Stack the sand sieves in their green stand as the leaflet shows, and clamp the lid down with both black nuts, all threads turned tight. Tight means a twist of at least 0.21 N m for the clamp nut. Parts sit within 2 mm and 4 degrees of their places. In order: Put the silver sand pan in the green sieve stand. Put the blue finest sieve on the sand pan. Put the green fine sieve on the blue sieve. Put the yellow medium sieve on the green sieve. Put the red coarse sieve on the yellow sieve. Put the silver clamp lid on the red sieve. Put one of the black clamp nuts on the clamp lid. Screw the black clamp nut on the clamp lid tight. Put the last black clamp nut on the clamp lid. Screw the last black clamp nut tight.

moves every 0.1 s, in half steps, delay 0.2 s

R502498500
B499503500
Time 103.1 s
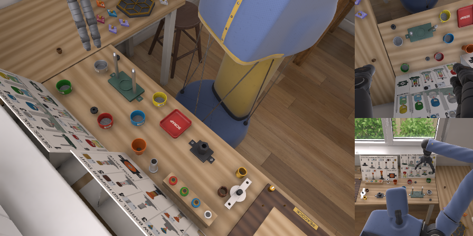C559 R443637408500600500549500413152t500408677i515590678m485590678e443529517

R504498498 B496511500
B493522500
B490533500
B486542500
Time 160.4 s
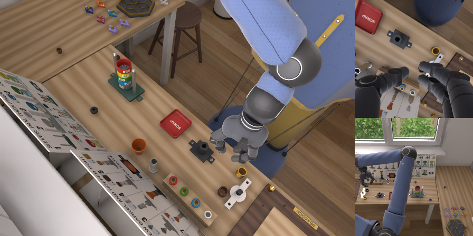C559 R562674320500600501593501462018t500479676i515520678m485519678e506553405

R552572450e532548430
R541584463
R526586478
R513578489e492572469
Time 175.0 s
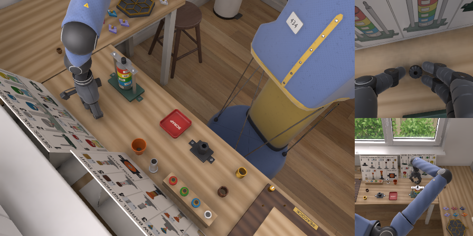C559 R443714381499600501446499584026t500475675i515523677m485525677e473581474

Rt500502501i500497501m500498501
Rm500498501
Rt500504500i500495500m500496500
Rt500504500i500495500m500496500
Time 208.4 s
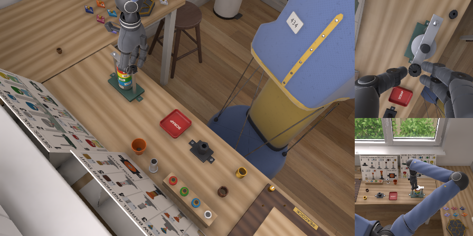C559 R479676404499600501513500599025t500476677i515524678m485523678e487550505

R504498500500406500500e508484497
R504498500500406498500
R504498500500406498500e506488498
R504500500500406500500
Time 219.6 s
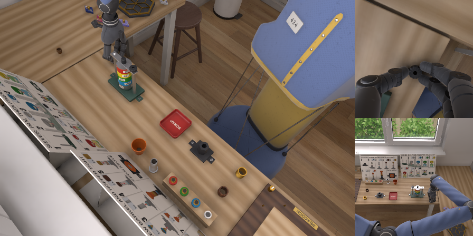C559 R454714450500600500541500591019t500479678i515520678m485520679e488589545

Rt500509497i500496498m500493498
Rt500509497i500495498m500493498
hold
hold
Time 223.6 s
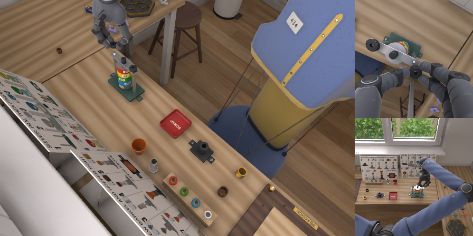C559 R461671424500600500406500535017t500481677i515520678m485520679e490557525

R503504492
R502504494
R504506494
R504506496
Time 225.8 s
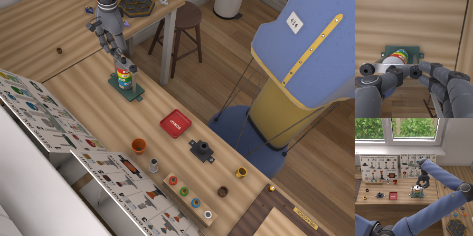C559 R460676422500600500451500587016t500481677i515519677m485520678e487562523

R502498498500596500500
R502498500500596500500
R502498500500596502500e494520502
R504498500500596502500
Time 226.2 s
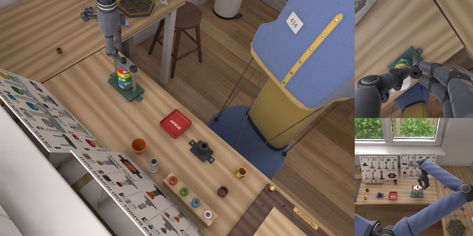C559 R460676422500600500523500597016t500481677i515519677m485520678e486565524

R504498498500596500500e496514502
R504498498500596500500
R504498498502596500500
R504498498500594500500e496514504
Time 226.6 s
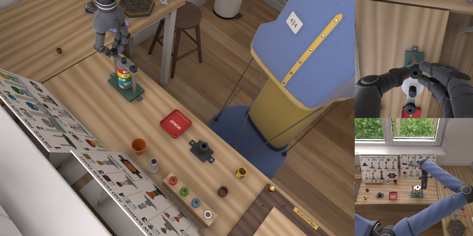C559 R460676422500600500577500564016t500480677i515519677m485519678e485568525

R504498498500592500500
R504498498500592500500
R504498498500592500500e496514502
R504498498500592500500
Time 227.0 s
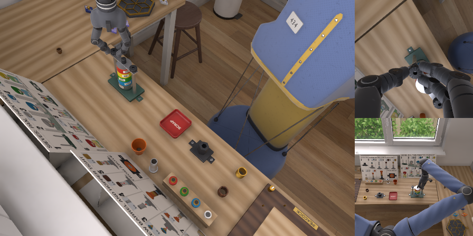C559 R460676423500600500600500497016t500480677i515519677m485519678e485571526

R504498496500590500500e498506500
R504498496500590500500e504484494
R504496496502590502500
R504496496500590502500e500504500
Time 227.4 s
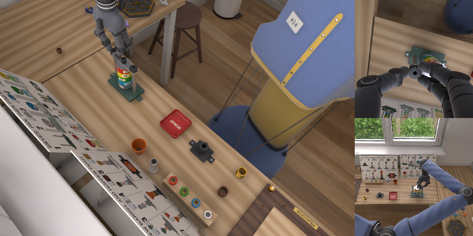C559 R460676423500600500575500433016t500480677i515518677m485519678e485569526

R504498496500590500500i500495499m500493498
R504498498500592500500e496514504
R504498496500592500500
R504498496500590500500e496516504
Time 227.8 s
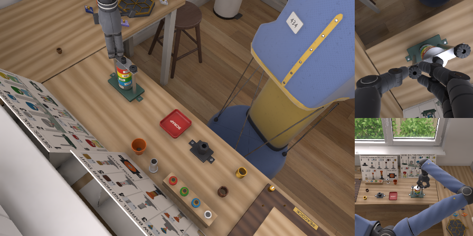C559 R460676423500600501514501401016t500479677i515518677m485518678e485570526

R504498496500590500500e502494500
R504498496500590502500e506480496
R504498496500590502500
R504498496500590500500e498510504
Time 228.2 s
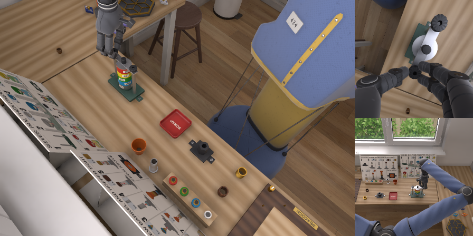C559 R461676423499600501440500420016t500479677i515518677m485519678e485569525

R502498496500588500500t500506498i500498499m500496499e502490496
R504498496500582500500t500499500i500499500m500499500e506480496
R504494498500542502500t500498500i500502500m500501500
R502490500500476500500t500497500i500503500m500502500
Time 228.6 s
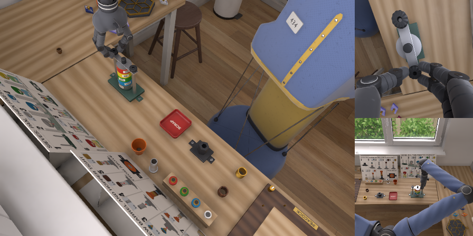C559 R461676423500600501406500466017t500479677i515518677m485520678e486567524

R502488500500430500500t500497500i500503500m500503500e504490502
R502490500498412500500e506486500
R502492500500406500500e504490500
R502494500500406500500i500501500e502494498
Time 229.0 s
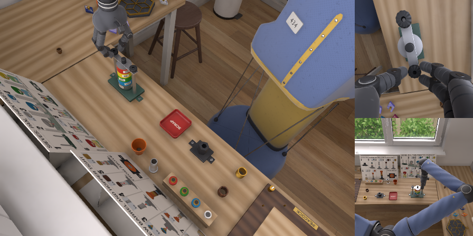C559 R461675423500600500426500432024t500475677i515521677m485522679e487564525

R500496498500406500500i500502500
R500498500500404500500e502492496
R500498500500406500500
R502494500500406500500e504488496
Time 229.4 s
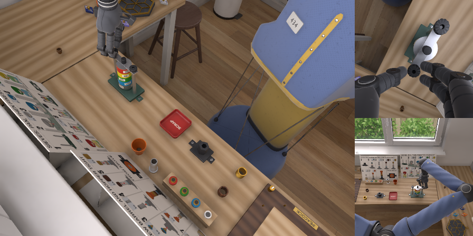C559 R460675423499600500500500400025t500475677i515523678m485523679e488561524

R502496500500406500500
R500498498500406500500e502490494
R500498498500408500500e498502498
R502496498500412500500
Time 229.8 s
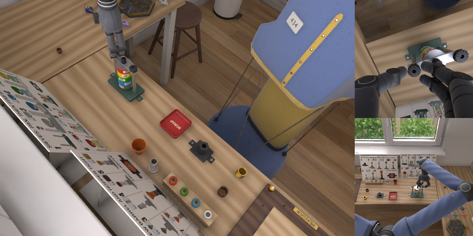C559 R460675423500600500566500425026t500475677i515523678m485523679e489558523

R502498498500412500500
R502496496500408500500e502490494
R502496496500406500500
R502496496500406500500e505486492
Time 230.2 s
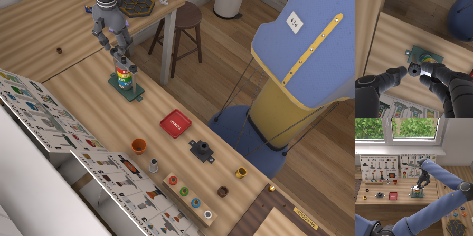C559 R460675422500600500599500485026t500475677i515523678m485523679e489557522

R502498498500406500500
R504496498500406500500
R504496498500406500500e504488494
R504498498500406500500
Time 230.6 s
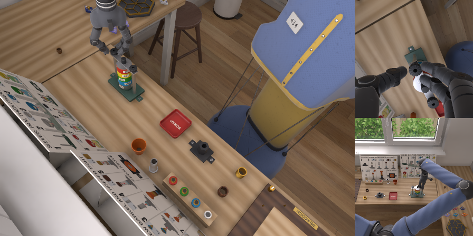C559 R460675422500600500584500554026t500475677i515523678m485523679e490554521

R504496498500406500500e504486494
R504496498500406500500
R504496498500406500500e506484494
R504498498500406500500
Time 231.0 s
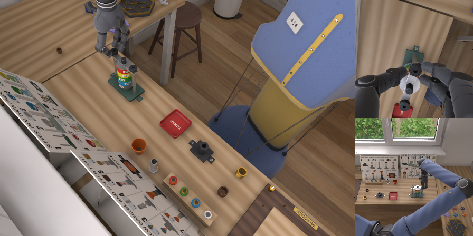C559 R460674422500600501535500594026t500475677i515523678m485523679e491550519

R504498500500406500500e506486494
R504498500500404498500
R504498500500404498500
R504500500498406500500e506486494
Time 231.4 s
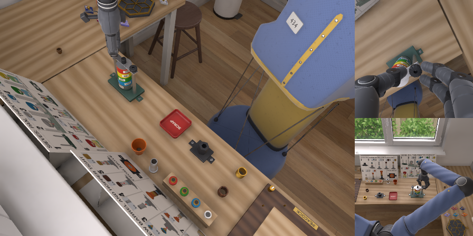C559 R461675422500600501455499589026t500475677i515523678m485523679e493546517

R504500500498406500500
R504498500500410500500t500506499i500496500m500494499e496508504
R504500500500416500500e478552524
R502500502500438500500t500506500m500499500e474564530
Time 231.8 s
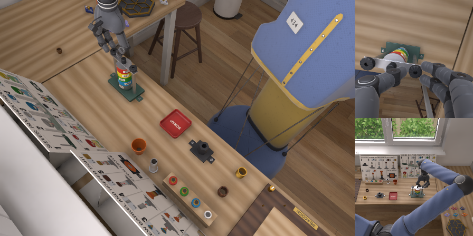C559 R461675422500600500411499546024t500476677i515523678m485523679e494544516

R502498500500472500500t500505500i500496501
Rt500503499i500499500m500498499
Rt500507497i500497499m500494498
Rt500509496i500494497m500491497
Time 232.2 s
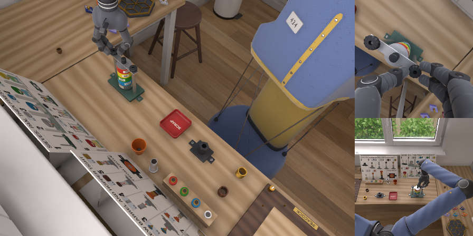C559 R461675422500600500402500519018t500480677i515520679m485521678e491551520

R502498500500518500500t500506497i500496498m500493498
R500498500500550500500
R500498500500576500500
R502498500500590500500e492520505
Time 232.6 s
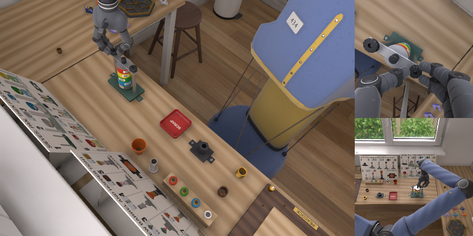C559 R461676422500600500410500544017t500480676i515519677m485520678e490553520

R502498498500594502500t500508497m500493498
R502496498502594502500t500509497i500496499
R502496500502594500500i500495498m500492497e494518504
R502498500500594500500
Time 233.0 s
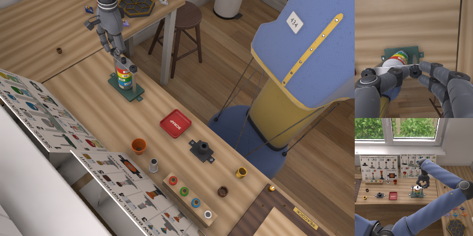C559 R460676422500600500461500592017t500480676i515519677m485520678e489556521

R502498500500594502500e494518506
R502498500500596502500t500509497
R502496500500596500500e494516504
R502498500500594500500
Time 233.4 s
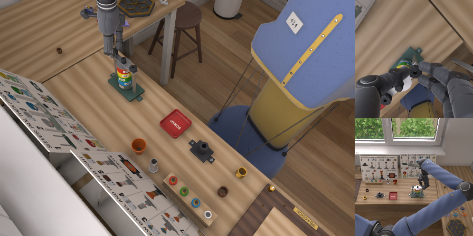C559 R460676422499600500524500597017t500480676i515519677m485520678e488560523

R504498500502594500500
R504496500502594500500e494516502
R504498500500594500500
R504498500500594500500e496516506
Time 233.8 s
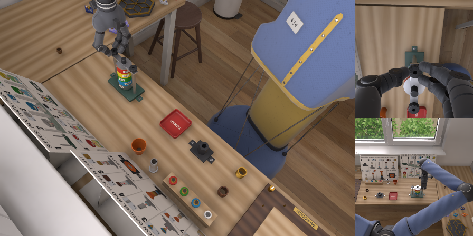C559 R460676422500600500582500557017t500480676i515519677m485520678e487563523

R504498500502594500500
R504496498502594500500
R504498498500596500500e496516506
R504498498500596502500
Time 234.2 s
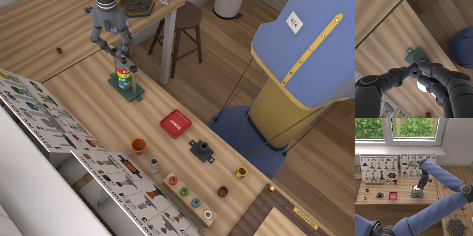C559 R460676423500600501599500488017t500480676i515519677m485520678e486566525

R504496498500594502500
R504498498500594500500e496516504
R504498498500594500500
R504496498500594500500e498512504
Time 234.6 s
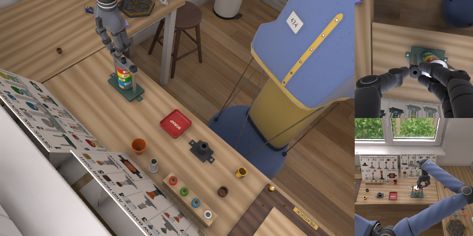C559 R460676423499600500565501424017t500480676i515519677m485520678e485568526

R504498498500594500500
R504498498500594500500e496514504
R504498496500594500500
R504498496500590502500e502494498
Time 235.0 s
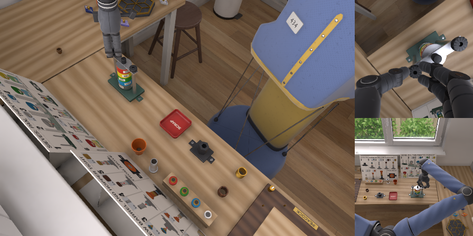C559 R460676423500600500490500401016t500480676i515519677m485520678e485570526

R502498498500588502500e506482496
R502496496500590500500e502494500
R502498498500592500500
R502498498500590502500t500505498i500498499m500497499e504492500
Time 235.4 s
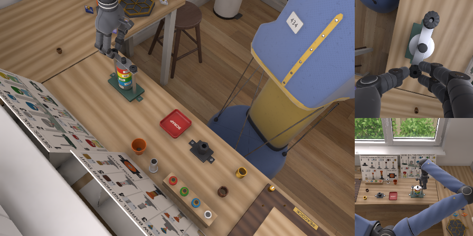C559 R461676423500600501429500430016t500480676i515518677m485519678e485568525

R502498498500586502500t500500499i500500501m500499500e508476497
R502494498t500499500i500502500m500502500
R502492500500478500500t500498500i500503500m500503500
R502492502500430500500t500498500e504492502
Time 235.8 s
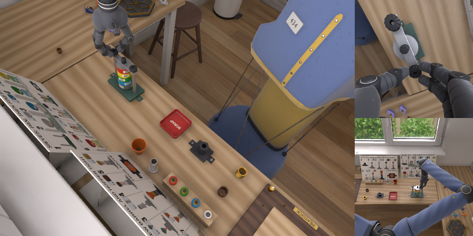C559 R461676423500600501406500467020t500478676i515520677m485521678e486566525

R502492500500410500500m500501500e504488500
R502492500500406500500i500499500e504490500
R502494500500406500500t500499500i500500501e504492500
R500496498500406500500i500501501m500501500
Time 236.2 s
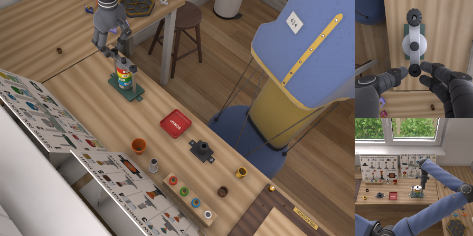C559 R461675423499600500447500415023t500476676i515521677m485522678e487563525

R500496500500406498500t500499500e502492498
R500498500500406498500i500502500
R502496498500404500500e504488496
R502498498500404500500i500501500
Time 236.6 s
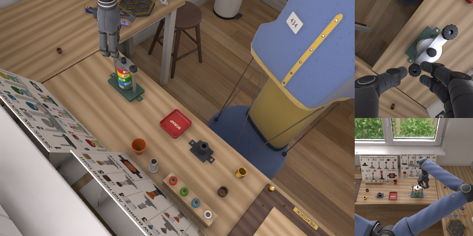C559 R460675423500600500517500402025t500476676i515523678m485523678e488561524

R500496498500406500500
R500496498500410500500
R502496498500412500500
R502498498500412500500
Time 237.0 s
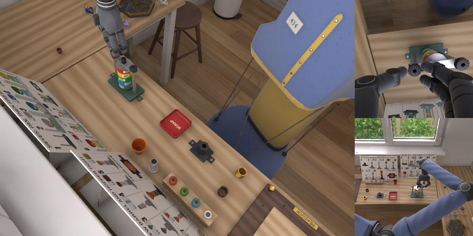C559 R460675423500600501578500437025t500475676i515523678m485523678e489558523

R502498498498408500500e502494498
R502496498498406500500
R504496496500406500500e502488494
R504498498500406500500
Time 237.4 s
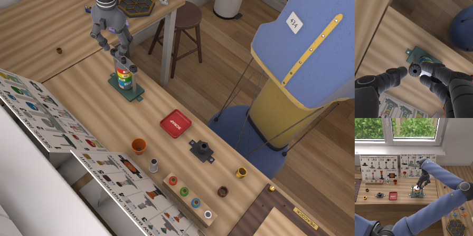C559 R460675423500600500600500503025t500475676i515523678m485523678e489556522

R502496496500406500500e505486492
R502496498500406500500
R504496498500406500500e504486494
R504496498500406500500
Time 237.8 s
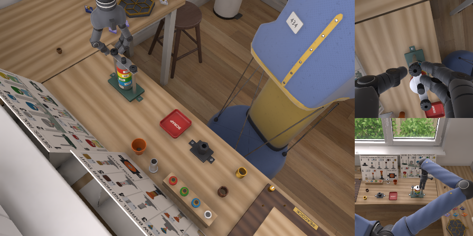C559 R460675422500600501579500562025t500475676i515523678m485523678e490553520

R504496498500406500500e504486494
R504498498498406500500
R504498498498406500500e506486494
R504498500500406500500
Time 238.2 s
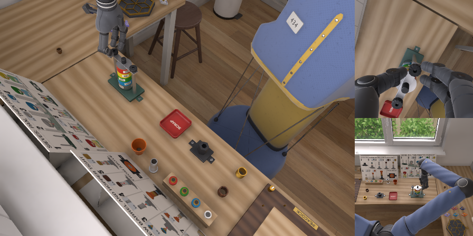C559 R460675422500600500509500600025t500475676i515523678m485523678e492549519

R504496500500404500500
R504500500500404500500e505488492
R504500500500406500500
R504498500500406500500e507486490
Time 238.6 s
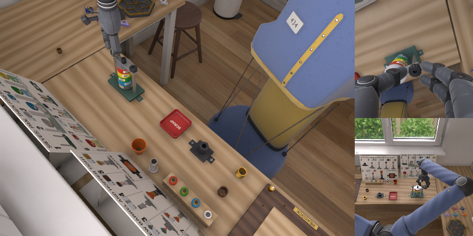C559 R460675422500600500447499585025t500475676i515523678m485523678e494545517

R504498500500410500500t500504500i500496500m500496500e498508504
R504500500500416500500e478552524
R504500502500438498500t500504500i500495500m500496500e474562530
R502500502500472498500t500504500i500495500m500501500
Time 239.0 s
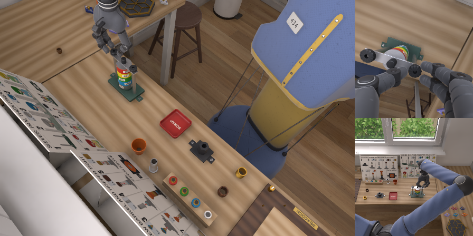C559 R461675422499600500405499532020t500478676i515521678m485521678e493547518

R502498498500494500500t500501500i500499500m500499500
Rt500506498i500497499m500497499
Rt500509496i500494497m500493498
Rt500506498i500495498m500495499
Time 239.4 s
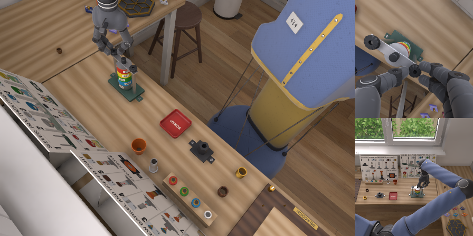C559 R461675423500600500402500519019t500479677i515520678m485520678e491551520

Rt500506498i500495498m500495499
R502498500
hold
Rt500507498
R502498500t500508497i500494498m500494498
hold
R502498500500506500500t500509497i500493498m500493498
R502498500500534502500
R502498498500564502500
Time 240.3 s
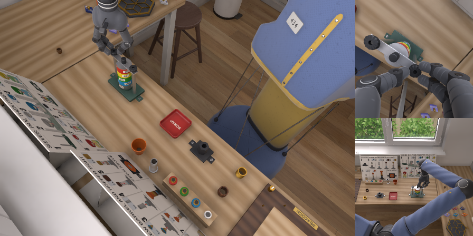C559 R461676423500600500402500520016t500480676i515519678m485519678e491551520

R502498498500584500500
R500498498502592500500e492516503
R500498498502594500500
R502498498500594502500
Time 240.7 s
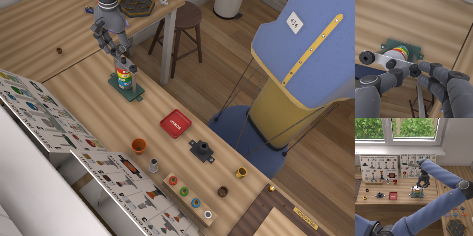C559 R461676422500600500431500572016t500480676i515518678m485518678e490554521

R500498500500594502500e493520508
R500500500500594500500
R500500498502596500500e492516501
R500498500502596500500
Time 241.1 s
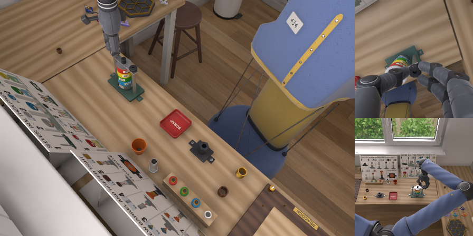C559 R460676422500600500496500600016t500480676i515518678m485519678e488558522

R502498500502594502500
R502500500500594502500e496516506
R502500502500594500500
R502498502500594500500
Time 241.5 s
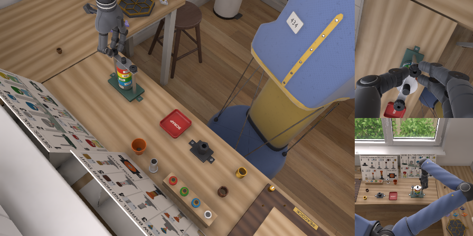C559 R460676422500600500557500582016t500480676i515518678m485519678e487561523

R502500500502594500500e494516504
R502500502502594500500
R502498500502596500500e494518504
R502500500500596500500
